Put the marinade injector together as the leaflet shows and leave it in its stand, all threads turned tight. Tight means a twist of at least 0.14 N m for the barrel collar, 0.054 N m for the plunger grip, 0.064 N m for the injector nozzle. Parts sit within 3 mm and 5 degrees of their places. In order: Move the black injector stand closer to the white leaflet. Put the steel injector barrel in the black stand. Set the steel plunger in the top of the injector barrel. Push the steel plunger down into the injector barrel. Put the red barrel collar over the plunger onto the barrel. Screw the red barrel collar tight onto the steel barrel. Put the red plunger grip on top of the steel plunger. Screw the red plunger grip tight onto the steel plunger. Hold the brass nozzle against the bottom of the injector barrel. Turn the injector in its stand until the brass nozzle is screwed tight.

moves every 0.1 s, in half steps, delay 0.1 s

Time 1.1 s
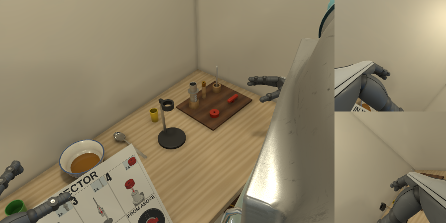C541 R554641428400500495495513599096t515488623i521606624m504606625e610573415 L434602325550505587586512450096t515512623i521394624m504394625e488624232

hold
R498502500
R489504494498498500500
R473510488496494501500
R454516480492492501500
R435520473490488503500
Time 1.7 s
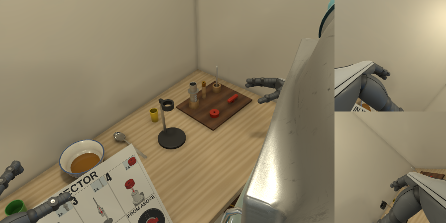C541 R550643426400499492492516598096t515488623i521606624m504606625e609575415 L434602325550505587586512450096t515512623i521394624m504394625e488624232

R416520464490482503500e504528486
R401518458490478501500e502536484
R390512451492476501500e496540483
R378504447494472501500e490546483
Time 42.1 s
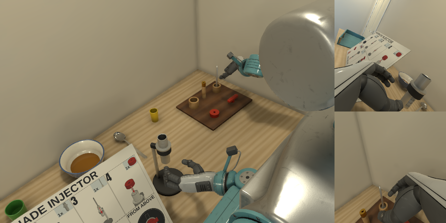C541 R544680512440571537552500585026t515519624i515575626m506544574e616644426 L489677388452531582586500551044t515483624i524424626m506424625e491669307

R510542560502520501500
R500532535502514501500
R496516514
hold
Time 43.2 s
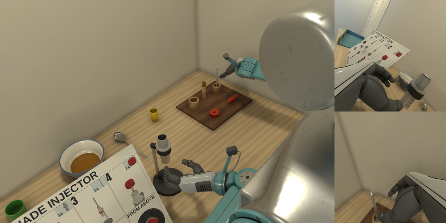C541 R545686521443570543561500579026t515519624i515575626m506544574e606646426 L489677388452531582586500551044t515483624i524424626m506424625e491669307

hold
R488516509t500505500i500493500
R478530517499500497500
R472536518t500505500i500493499
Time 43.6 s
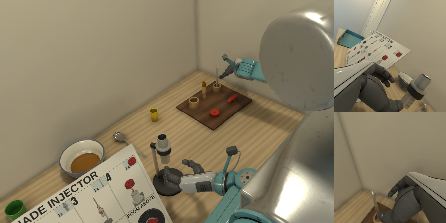C541 R543689522444571543561500579020t515522624i515571626m506544574e602647427 L489677388452531582586500551044t515483624i524424626m506424625e491669307

R475530517t500504500
R479526515t500503499i500495499
R483522513t500501500i500499500
R489514507t500502500i500498500
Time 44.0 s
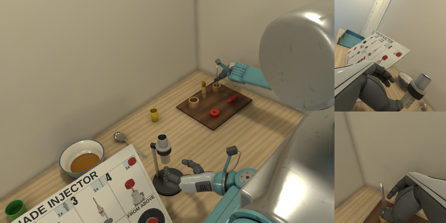C541 R538695526444571543561500579014t516526624i515566625m506544574e591646427 L489677388452531582586500551044t515483624i524424626m506424625e491669307

Rt500507499i501495499m500500498
R502500501t500501500i500499500m500500501
Ri499502500m500500501
Rt499500501i499501501
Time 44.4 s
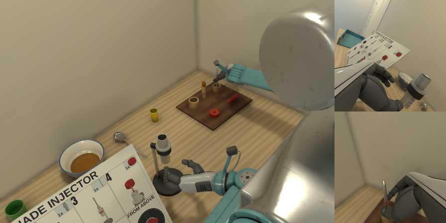C541 R538696526444571543561499579011t515528624i516565625m506544574e590646427 L489677388452531582586500551044t515483624i524424626m506424625e491669307

R499502502t500503500i500497500
R501502503t500505500i500496500
Rt500505500i500495500
Rt500504500i500496500
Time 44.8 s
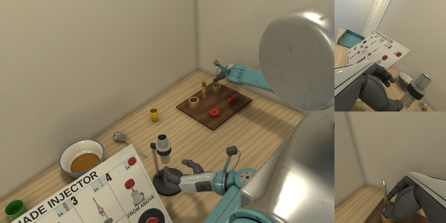C541 R538696526444571543561499579006t515532624i515562625m506544574e589645427 L489677388452531582586500551044t515483624i524424626m506424625e491669307

Rt500504500i501496500
Rt500504500i501495500
Rt500504500
Rt499504500i500495500
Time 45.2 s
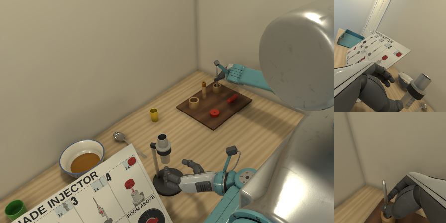C541 R538696526444571543561499579000t515536625i516557626m506544574e589645427 L489677388452531582586500551044t515483624i524424626m506424625e491669307

R500496500t500501500i500498500
R500474500t500504498i500495498m500500499
R500448500500498500500t501508497i501492497m500500497
R499426497499494502500
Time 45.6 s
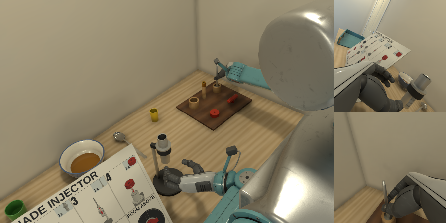C541 R538691527444571543561500580000t515537624i516555625m506544573e592645428 L489677388452531582586500551044t515483624i524424626m506424625e491669307

R497418489497490501500t501508498m500500497e552480515
R488412474496484502500m500500497
R478412456496478502500m500500497
R471420440496474502500m500500497
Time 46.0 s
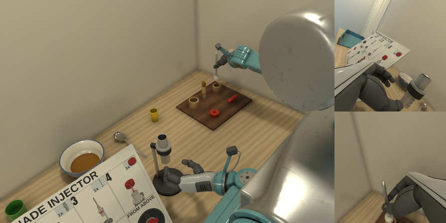C541 R535673521439571535552502586000t515537624i516556625m506544570e603641431 L489677388452531582586500551044t515483624i524424626m506424625e490669307

R466430430496474502500
R462438425495476504500m500500497e535484505
R460446421493476503500e526484504
R457450417494476501500e518486504
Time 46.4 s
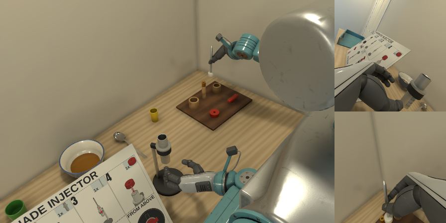C541 R527659505433571522536505593000t515537624i516556625m507544566e611638431 L489677388452531582586500551044t515483624i524424626m506424625e490669307

R457454414494476501500m500500497
R455460413494476501500
R455462413494476501500
R453466412494474501500m500501498
